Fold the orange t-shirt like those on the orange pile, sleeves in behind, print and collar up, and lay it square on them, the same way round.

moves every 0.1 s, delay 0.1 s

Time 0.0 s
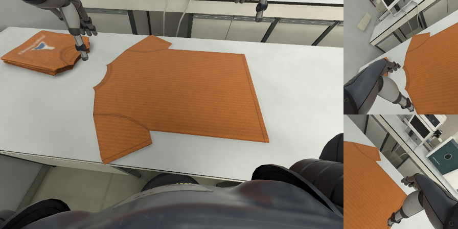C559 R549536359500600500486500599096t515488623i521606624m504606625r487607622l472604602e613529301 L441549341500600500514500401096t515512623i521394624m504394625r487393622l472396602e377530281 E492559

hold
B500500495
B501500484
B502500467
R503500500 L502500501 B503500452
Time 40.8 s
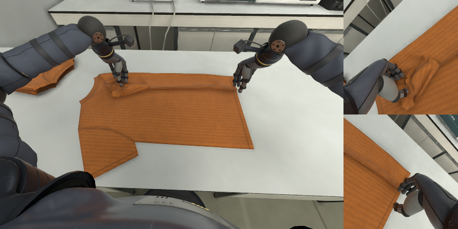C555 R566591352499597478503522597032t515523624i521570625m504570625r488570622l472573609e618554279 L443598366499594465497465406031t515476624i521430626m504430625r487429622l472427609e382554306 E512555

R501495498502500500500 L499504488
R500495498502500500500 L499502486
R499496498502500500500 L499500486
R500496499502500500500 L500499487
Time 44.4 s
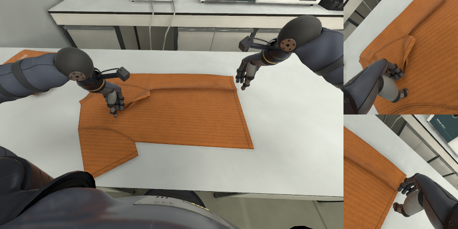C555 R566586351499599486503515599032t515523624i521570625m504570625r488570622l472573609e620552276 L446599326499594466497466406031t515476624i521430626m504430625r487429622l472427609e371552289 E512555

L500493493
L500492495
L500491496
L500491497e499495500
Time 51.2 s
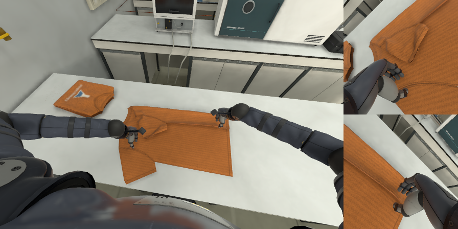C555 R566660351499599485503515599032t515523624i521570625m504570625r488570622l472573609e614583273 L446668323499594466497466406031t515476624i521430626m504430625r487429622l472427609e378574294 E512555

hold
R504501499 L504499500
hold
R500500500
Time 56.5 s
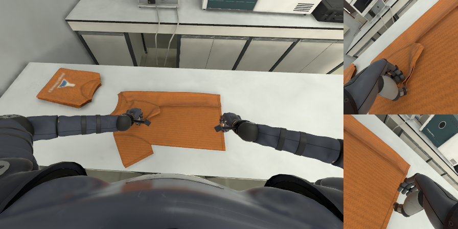C562 R566661321500600500505500600032t515523624i521570625m504570625r488570622l472573609e628578259 L450676336500600500495500400018t515471624i521439625m504437625r487438622l472434609e383587286 E503562

L500500502t500496500i500505500m500505500r500506500l500505500
L500500502i500505500m500505500r500506500l500505500
L500500502t500496500i500506500m500505500r500506499l501505500
L500500502t500496500i500506500m500506500r500506499l501505500
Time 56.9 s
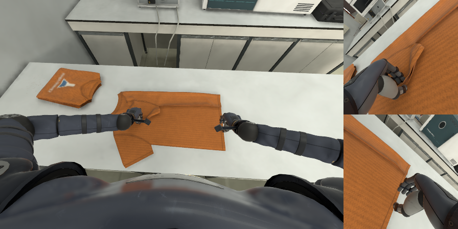C562 R566661321500600500505500600032t515523624i521570625m504570625r488570622l472573609e628578259 L450676337500600500495500400008t515468624i521445626m504443626r487445622l472440609e383587286 E503562

L500500502t500496500i500506499m500506500r500506500l500505500
Lt499495500i500506498m500506499r500505500l500504500
Lt499495500m500506499l500505500
Lt500494500l500505500
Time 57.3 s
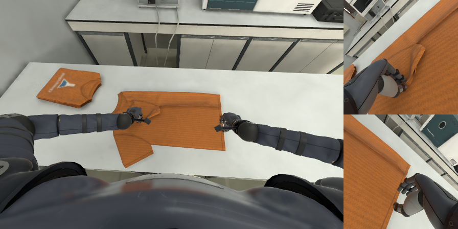C562 R566661321500600500505500600032t515523624i521570625m504570625r488570622l472573609e628578259 L450676338500600500495500400000t515465625i522450625m504449626r487452622l472446609e383587287 E503562

hold
Lt502483494i498508497m500505497
Lt503470487i497516493m501509495
Lt505461479i497522489m502512493
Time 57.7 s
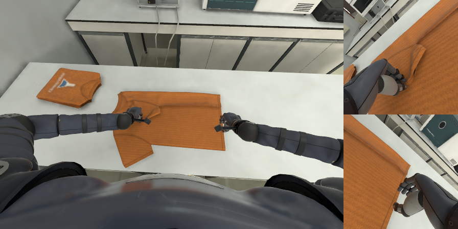C562 R566661322500600500505500600032t515523624i521570625m504570625r488570622l472573609e628578259 L450676338500600500495500400000t515463625i521450626m503451626r487453621l472451609e383587287 E503562

hold
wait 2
Lt506465481
hold
L499498500
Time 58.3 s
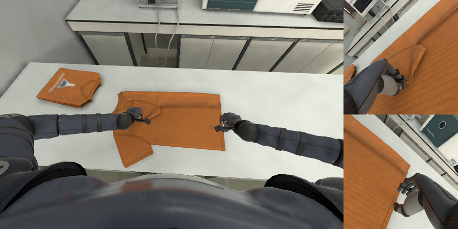C562 R566661322500600500505500600032t515523624i521570625m504570625r488570622l472573609e628578259 L450676338500600500495500400000t513459624i522451625m502451626r487453621l472451609e383587287 E503562

L499492500
L499487501
L500484503
L500483503
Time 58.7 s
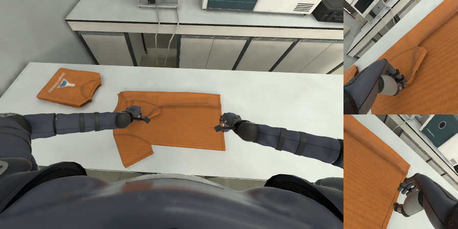C562 R566661321500600500505500600032t515523624i521570625m504570625r488570622l472573609e628578259 L450672338500600500495500400000t513459624i522451625m502451626r487453621l472451609e382586286 E503562

L500482504
L499481505e495489503
L499481507e496488504
L499480509e496489503
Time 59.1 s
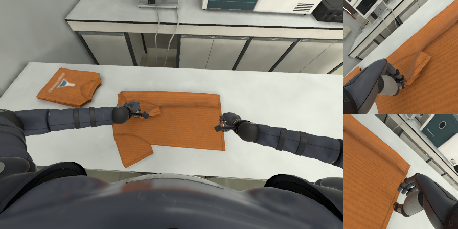C562 R566661321500600500505500600032t515523624i521570625m504570625r488570622l472573609e628578259 L449664340500600500495500400000t513459624i522451625m502451626r487453621l472451609e380582287 E503562

L499479511e497490503
L499479513e497489504
L499478515e498489505
L500479516e499489506
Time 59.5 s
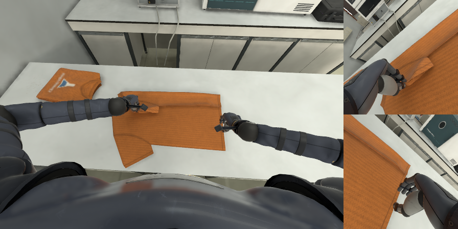C562 R566661322500600500505500600032t515523624i521570625m504570625r488570622l472573609e628578259 L449655345500600500495500400000t513459624i522451625m502451626r487453621l472451609e379577289 E503562

L500480517e500489507
L500480519
L500480519
L499481520499500500500
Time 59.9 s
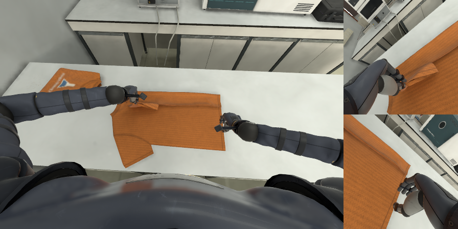C562 R566661321500600500505500600032t515523624i521570625m504570625r488570622l472573609e628578259 L449646353500600500495500400000t513459624i522451625m502451626r487453621l472451609e379573292 E503562

L499482521498500500500
L499482522498500500500
L499483523498500500500
L500485523498500500500
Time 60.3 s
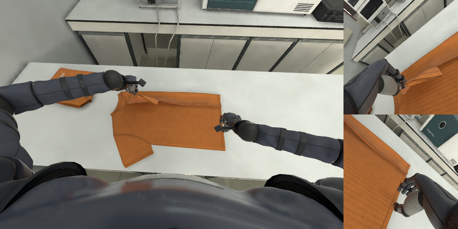C562 R566661321500600500505500600032t515523624i521570625m504570625r488570622l472573609e628578259 L449638362500600497495497400000t513459624i522451625m502451626r487453621l472451609e381569295 E503562

L500487523498500500500
L499489523498499500500
L499492523498499500500e510493513
L500495523498500500500
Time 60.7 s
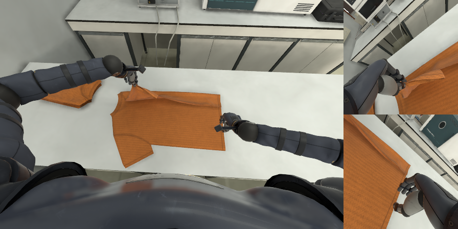C562 R566661321500600500505500600032t515523624i521570625m504570625r488570622l472573609e628578259 L448633372500600494495494400000t513459624i522451625m502451626r487453621l472451609e384567300 E503562

L500495522498500500500
L500495521498500500500
L500497520498500501500
L500498519498500501500
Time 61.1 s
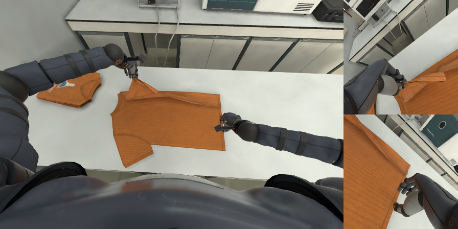C562 R566661321500600500505500600032t515523624i521570625m504570625r488570622l472573609e628578259 L448631381500600490495490401000t513459624i522451625m502451626r487453621l472451609e389565305 E503562

L500498518498500500500
L500498517
L500499515499500500500
L500499510
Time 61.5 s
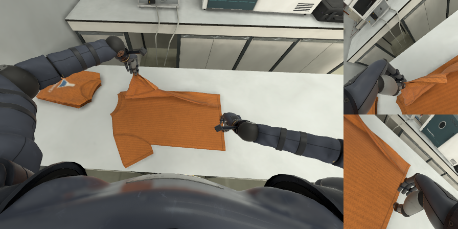C562 R566661321500600500505500600032t515523624i521570625m504570625r488570622l472573609e628578259 L448631389500599487495487401000t513459624i522451625m502451626r487453621l472451609e394565310 E503562

L499499504
hold
L500500500
hold
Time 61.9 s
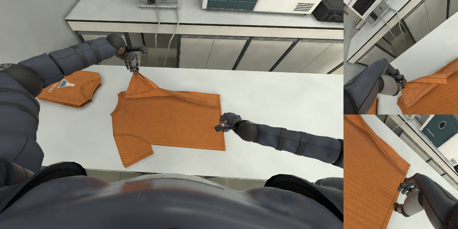C562 R566661321500600500505500600032t515523624i521570625m504570625r488570622l472573609e628578259 L448630391500599487495487401000t513459624i522451625m502451626r487453621l472451609e396565311 E503562

hold
hold
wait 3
L499494502
L499489505501500500500
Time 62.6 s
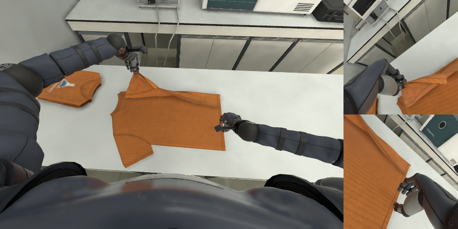C562 R566661321500600500505500600032t515523624i521570625m504570625r488570622l472573609e628578259 L448630391500599487495487401000t513459624i522451625m502451626r487453621l472451609e397565311 E503562

L500486507
L500486508502500500500
L500486510503500500500e502491503
L499487511503501500500
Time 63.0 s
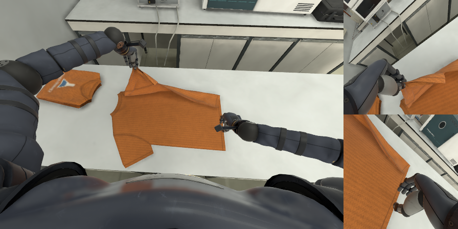C562 R566661321500600500505500600032t515523624i521570625m504570625r488570622l472573609e628578259 L448625394500599489495489401000t513459624i522451625m502451626r487453621l472451609e397563312 E503562

L499491512503501500500
L499495514503500500500
L500499516505500500500
L501503518507500499500
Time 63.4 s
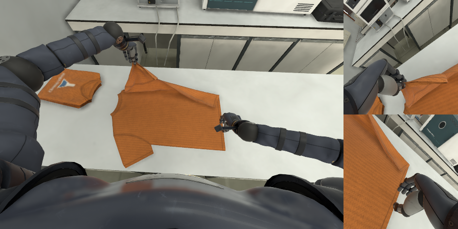C562 R566661322500600500505500600032t515523624i521570625m504570625r488570622l472573609e628578259 L448622399499600493494493400000t513459624i522451625m502451626r487453621l472451609e399562314 E503562

L500506518508500499500
L500507518508500500500
L500509516507500500500
L500510514506500500500
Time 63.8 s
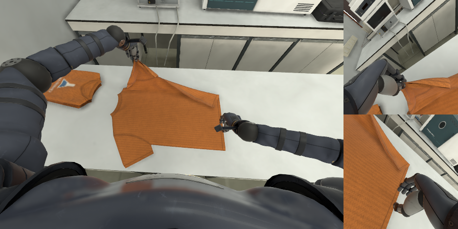C562 R566661321500600500505500600032t515523624i521570625m504570625r488570622l472573609e628578259 L448624408500600505494505400000t513459624i522451625m502451626r487453621l472451609e402564315 E503562

L500510512506500499500
L500512511505500499500
L499513509504499500500
L500512508504499500500
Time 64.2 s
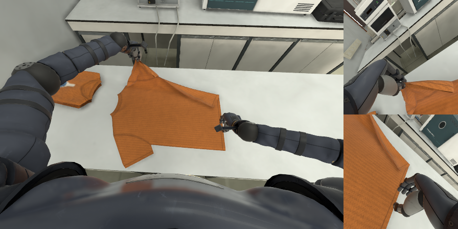C562 R566661321500600500505500600032t515523624i521570625m504570625r488570622l472573609e628578259 L448629413501599511494511401000t513459624i522451625m502451626r487453621l472451609e405568315 E503562

L500512506504500500500
L499510504503500500500
L500505502502500500500
L500502501
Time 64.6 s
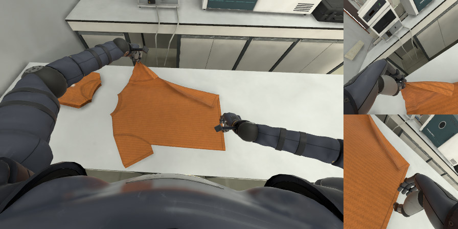C562 R566661321500600500505500600032t515523624i521570625m504570625r488570622l472573609e628578259 L448634416501599517495517402000t513459624i522451625m502451626r487453621l472451609e408571316 E503562

hold
hold
hold
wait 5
L500499494
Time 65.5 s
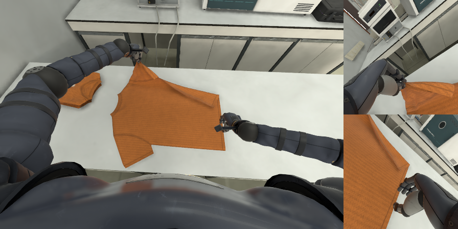C562 R566661321500600500505500600032t515523624i521570625m504570625r488570622l472573609e628578259 L448634417501599517494517402000t513459624i522451625m502451626r487453621l472451609e408572316 E503562

L501499489
L501500486499500500500e489496496
L500500485
L501500484499500500500
